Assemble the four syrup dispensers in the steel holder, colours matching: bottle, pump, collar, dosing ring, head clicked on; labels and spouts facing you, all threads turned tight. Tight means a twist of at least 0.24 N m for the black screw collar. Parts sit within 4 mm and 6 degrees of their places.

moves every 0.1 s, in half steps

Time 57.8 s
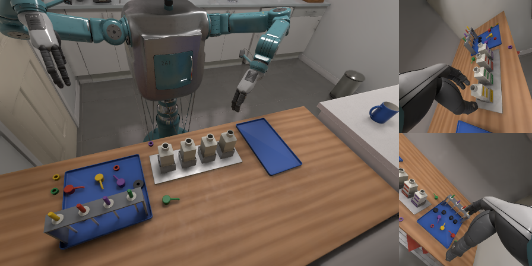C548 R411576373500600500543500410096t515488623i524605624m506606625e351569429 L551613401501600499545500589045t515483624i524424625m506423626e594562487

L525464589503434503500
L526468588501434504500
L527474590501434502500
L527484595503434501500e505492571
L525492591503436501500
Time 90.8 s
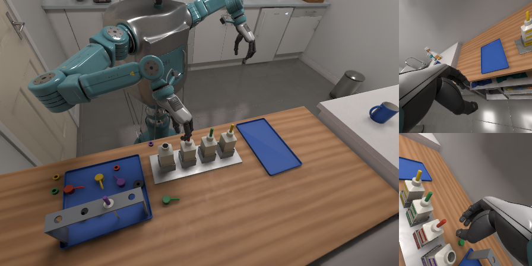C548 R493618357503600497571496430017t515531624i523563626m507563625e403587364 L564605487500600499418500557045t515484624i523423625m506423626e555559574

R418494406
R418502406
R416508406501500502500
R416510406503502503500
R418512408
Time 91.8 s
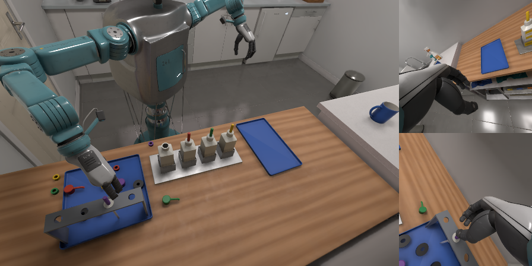C548 R450622309501600500571500429019t515530624i524564625m507564625e381579376 L564605487500600500418500557045t515484624i523423625m506423626e555559574

R480508478
R487504484
R493502492
hold
hold
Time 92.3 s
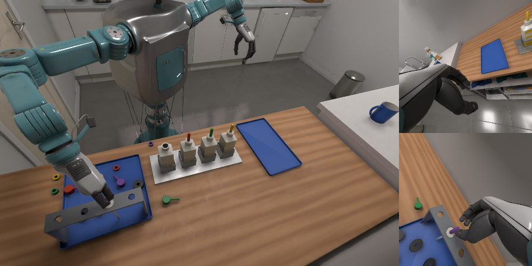C548 R447623306500600500571500429019t515530624i524564625m507564625e381579375 L564605487500600500418500557045t515484624i523423625m506423626e555559574

hold
R500516500
R499534498t500501500i500499500m500498500
R500540500501500502500t500502499i500501500
R500534500t500506499i500498500m500497499
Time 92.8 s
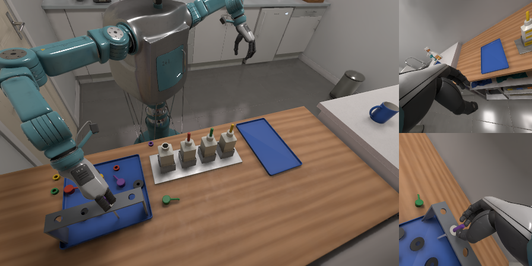C548 R447630306500600500571500429016t515532624i524564625m507562625e382579375 L564605487500600500418500557045t515484624i523423625m506423626e555559574

R500522500t500504500i500497500m500496500
R500512500t500502501m500495500
Rt500502501i500496500m500496500
Rt500503500i500496500m500495500
Rt500504500i500496500m500495500
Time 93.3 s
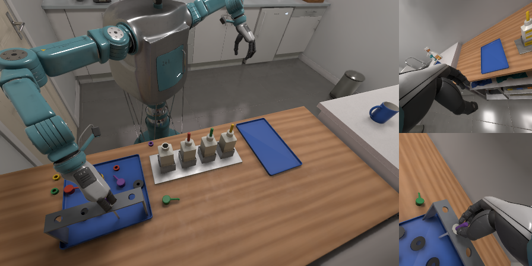C548 R447632306500600500571501429006t516536624i524559625m507556626e382579375 L564605487500600500418500557045t515484624i523423625m506423626e555559574

R500500500t499500500i500496500m500499500
Ri500496501m500501500
Ri500496500
R500498500i500494500
R500488500t501506499i500498499m500497499
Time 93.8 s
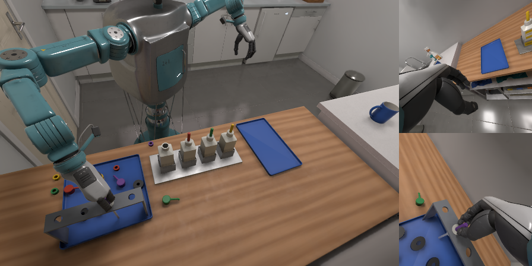C548 R447632306499600500571501429005t514535625i524554626m507556626e382579375 L564606487500600500418500557045t515484624i523423625m506423626e555559574

R500468500t502511497i499497498m499495498
R500430500t501507498i499499498m499496498
R500398500t501506498i499497498
R500382500t500506498i499496498m500496498
R503382503t500507498
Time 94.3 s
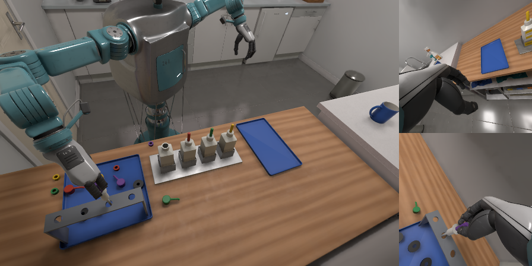C548 R447608306500600500571500429002t515537624i524554625m506555625e383579374 L564605487500600500418500557045t515484624i523423625m506423626e555559574

R514394520t500509497i499495498
R528410545t501510497m500495498
R545438570t501511497
R559466590
R565484599500500500500i498495498
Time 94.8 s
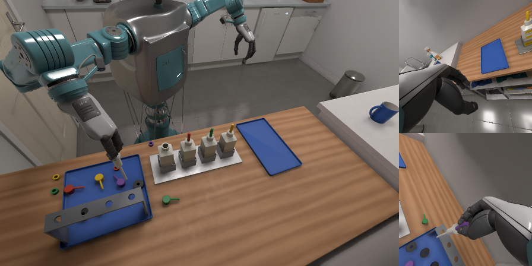C548 R456591320500600500571500429001t515538624i524554625m506555625e388579371 L564605487500600500418500557045t515484624i523423625m506423626e555559574

R566494601
R566500601
R564506602
R564510602
R562512596e548506475
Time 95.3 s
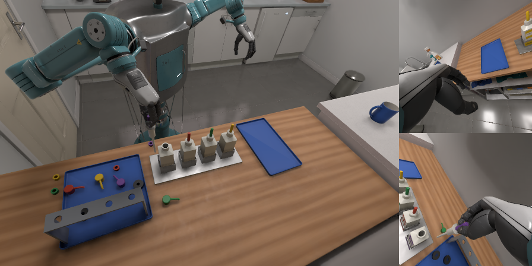C548 R475592349500600499571500429001t515538624i524554625m506555625e394580368 L564605487500600500418500557045t515484624i523423625m506423626e555559574

R545510570e540502482
R528508543
R515508526
R512506519t500506498i499496499m500496498
hold
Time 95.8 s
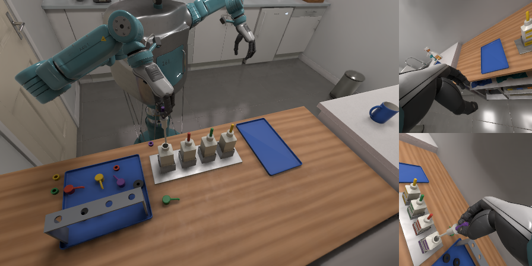C548 R482594359500600500571500429002t515538624i524554625m507555625e401581365 L564605487500600500418500557045t515484624i523423625m506423626e555559574

Ri499496499
R500500500
hold
hold
R498502501496500501500
R497504503493500503500
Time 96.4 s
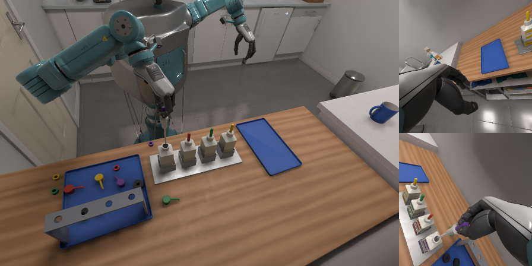C548 R481594359499600498571499429002t515537624i524554625m507555625e402581364 L564605487500600500418500557045t515484624i523423625m506423626e555559574

R497512503
R499524503
R499546498
R499566498
R500576500
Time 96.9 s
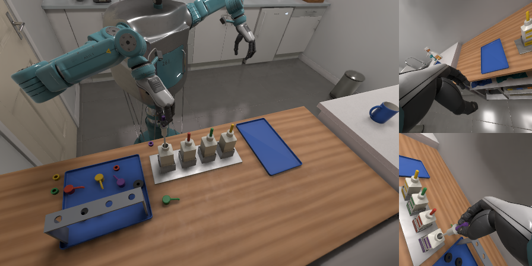C548 R481605360498600497571499429002t515537624i524554625m507555625e397582366 L564605487500600500418500557045t515484624i523423625m506423626e555559574

R500572500
R500556500t499508497i499497499
R500538500500500500500
R500528500
R500530500
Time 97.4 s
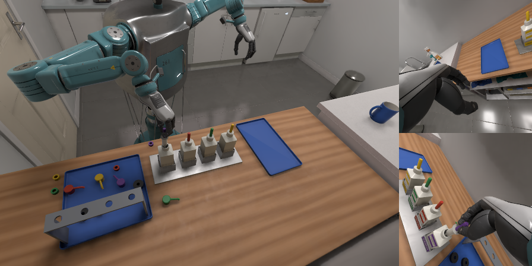C548 R481618359498600497571499429002t514538624i524554625m507555625e393583368 L564605487500600500418500557045t515484624i523423625m506423626e555559574

R500552500
R500568500
R500554500
R500526500
R500508500
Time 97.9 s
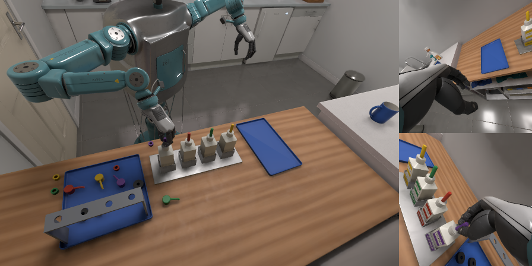C548 R481629359498600497571499429002t514537624i524554625m507555625e392584369 L564605487500600500418500557045t515484624i523423625m506423626e555559574

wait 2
Rt500506498i500498499
R500500500t500502500i500499500m500499500
R500498500t500499500i500501500m500501500
R500496500
R500484500t500499500i500501500m500501500
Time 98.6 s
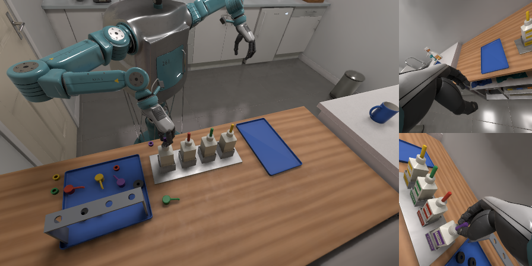C548 R481629360498600497571499429005t514536624i524555625m507556625e392584369 L564606487500600500418500557045t515484624i523423625m506423626e555559574

R496472495502502499500t500499500i500502500m500502500
R474476474502510499500t500495500i500506500m500506500
R452494450502518499500t501489500i500514500m500513500
R442536439502524499500t501485500i499517500m500516500
R442576441502526499500t501486500i500515500m500514500
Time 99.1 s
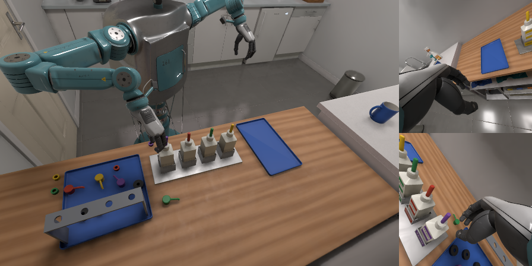C548 R475626353499600498564500423022t515529624i524565625m507565625e385580373 L564605487500600500418500557045t515484624i523423625m506423626e555559574

R447598448502528499500i500508500
R451604453499528498500
R455608457499526498500
R459606462499526498500
R471580475500520500500
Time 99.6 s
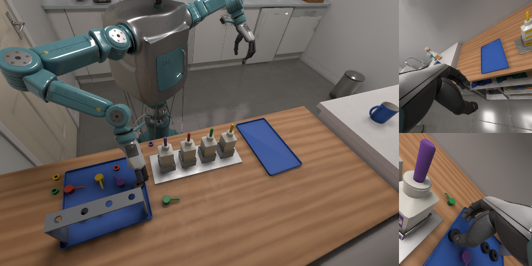C548 R460656339500600500541500409044t515517624i524576625m507576625e383580374 L564605487500600500418500557045t515484624i523423625m506423626e555559574

R483548485500512500500
R491528493500506500500
R493520494500504500500
hold
hold
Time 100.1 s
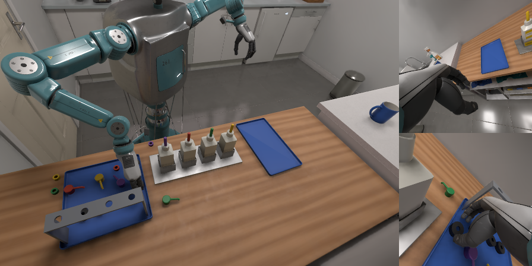C548 R457664336500600500535500406044t515517624i524576625m507576625e385582373 L564605487500600500418500557045t515484624i523423625m506423626e555559574

R500500500
hold
R500502500
R502512499
R500522500
R500524500
R500520500t500504500i500497500m500497500
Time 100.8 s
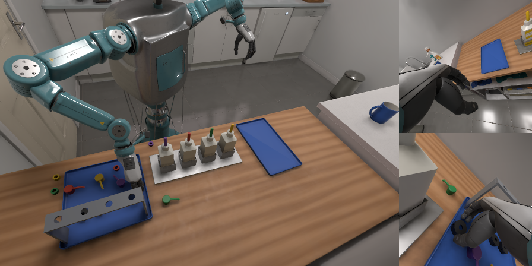C548 R457668336500600500535500406044t515517624i524576625m507576625e386584372 L564606487500600500418500557045t515484624i523423625m506423626e555559574

R500514500t500506500i500495500m500495500
R500510500i500495500m500495500
Rt500505500i500495500m500495500
Rt500504500i500495500m500495500
Rt500499500i500494500m499500500
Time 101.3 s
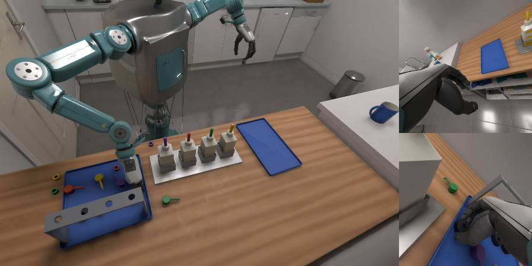C548 R457670336500600500535500406033t515523624i524570626m507571626e387585372 L564605487500600500418500557045t515484624i523423625m506423626e555559574

Rt500503499i500498499m500499499
Rt501509498i499498499m500497499
Rt501514497i499497498m500495498
R500498500t501510498i499497499m500496499
R503486501497496499500i499495499m500495498
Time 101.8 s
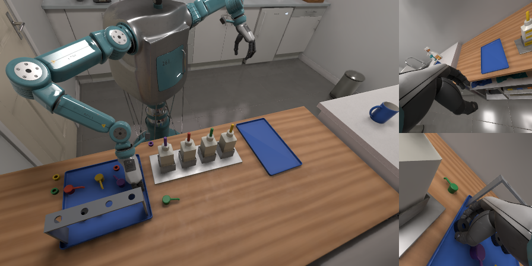C548 R457670336500600500535500406031t515524624i524569625m507570625e387585372 L564605487500600500418500557045t515484624i523423625m506423626e555559574

R506470504497488499500m500495499
R513440512500470500500
R523414519501452502500t500510498e468466523
R526404522500444500500m499494498e467468526
R527402526502442499500t501512498i500494499
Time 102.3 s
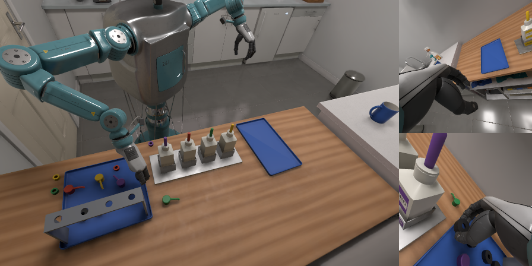C548 R462653340500600499562500421031t515524624i524569625m506570625e380578376 L564606487500600500418500557045t515484624i523423625m506423626e555559574

R528402528502442499500m500493498
R530406533500442500500
R534410536500442500500
R538414541501442502500t501513497i499494499
R547422548501442502500
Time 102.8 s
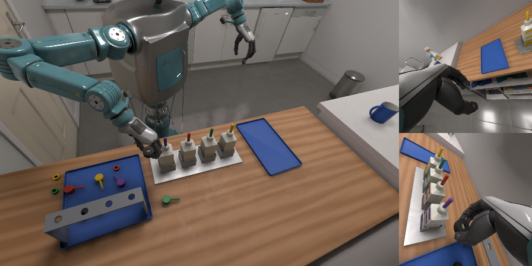C548 R470628349500600499593500464030t515524624i524569625m507570625e379574378 L564606487500600500418500557045t515484624i523423625m506423626e555559574

R551436553502446499500
R545460543502458499500
R533484530500472500500
R523498519500482500500
R516502513500488500500
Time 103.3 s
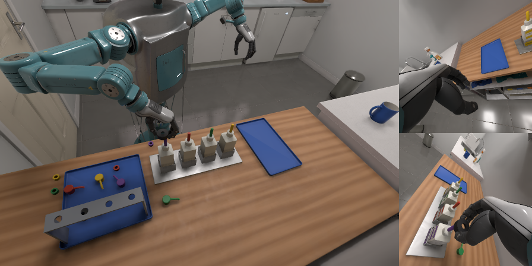C548 R481618359500600499600500497030t515524624i524569625m507570625e387580372 L564605487500600500418500557045t515484624i523423625m506423626e555559574

R509504507
R503502503
hold
hold
R500520500502500499500
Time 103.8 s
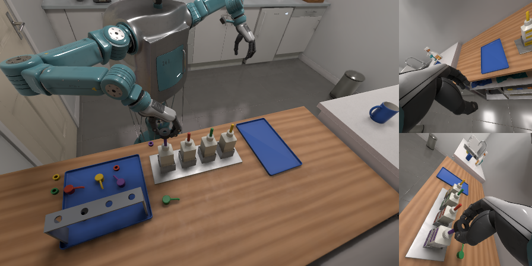C548 R482619360500600499600500500030t515524624i524569625m507570625e388581371 L564605487500600500418500557045t515484624i523423625m506423626e555559574

R500540500
R498540501
R500532500
R500540500
R499548498
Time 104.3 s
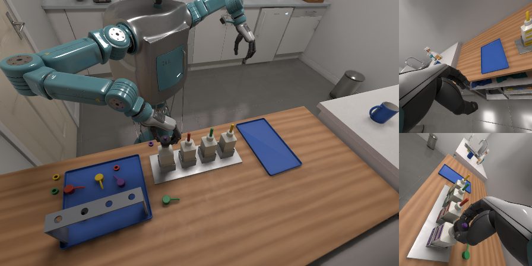C548 R482630360500600500600500500030t515524624i524569625m507570625e387581371 L564605487500600500418500557045t515484624i523423625m506423626e555559574

R497542499
R497526499
hold
R500502500
hold
hold
